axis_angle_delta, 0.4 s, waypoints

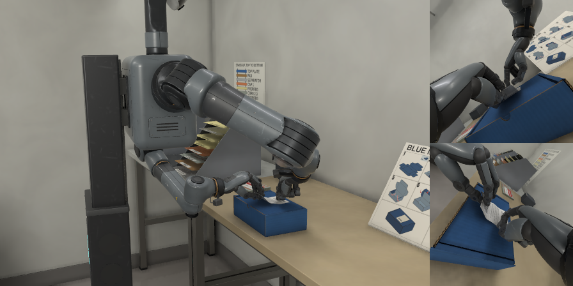R 459 9 875, 2 12 -99, 15 98 13, 0, tips 35 77 94, 30 110 121, 6 40 65, -13 38 59. L 380 61 902, 76 10 -64, -64 -8 -77, 0, tips 17 -42 123, 24 -54 124, 6 -55 124, -13 -48 120. Base. Camera -170 -1299 1344, 28 94 -18, 96 -29 -2

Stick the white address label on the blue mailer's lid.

right position: 0.1 0.5 -1.3; rotation: 0.35 -0.69 -0.63 0.3; thumb: 0.0 -0.1 0.0; index: 0.0 0.0 0.0; middle: 0.0 0.0 0.1; ring: 0.0 0.0 0.0
left position: 0.0 0.0 -0.1; rotation: 0.31 0.93 0.20 0.1; thumb: 0.3 -1.4 -0.6; index: -0.1 0.9 -0.4; middle: 0.0 0.7 -0.4; ring: 0.0 -0.1 -0.1
base: 0.0 0.0 0.0
